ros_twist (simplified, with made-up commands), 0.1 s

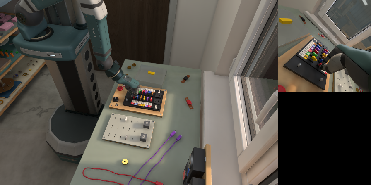R 115 475 752, 5 11 -99, 10 99 11, 0, tips 15 40 124, 16 55 126, 7 45 63. Base. Camera 797 659 1533, -66 -15 -73, -22 98 -1

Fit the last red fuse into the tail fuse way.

twist: {linear: {x: 0.001, y: 0.008, z: 0.012}, angular: {x: 0.00, y: 0.00, z: 0.00}}
gripper: {position: 0.000}
thumb: {thumb_x: -0.004, thumb_y: -0.019, thumb_z: 0.007}
index: {index_x: -0.005, index_y: 0.016, index_z: 0.006}
middle: {middle_x: 0.000, middle_y: 0.000, middle_z: 0.000}
cmd_vel: {linear: {x: 0.000, y: 0.000}, angular: {z: 0.00}}
